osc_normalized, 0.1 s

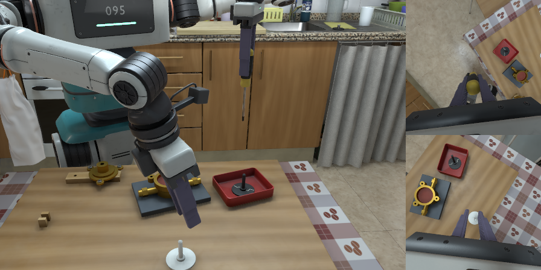R 599 -39 103, 0 26 -96, 100 -2 0, 28. L 325 278 251, 0 0 -100, 64 -77 0, 28. Base. Camera 1007 -244 484, -77 45 -45, 50 87 0

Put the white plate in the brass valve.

[0.018, -0.038, -0.034, -0.005, 0.001, 0.006, 0.56, 0.000, 0.000, 0.000, 0.000, 0.000, 0.000, 1.00, 0.000, 0.000, 0.000]
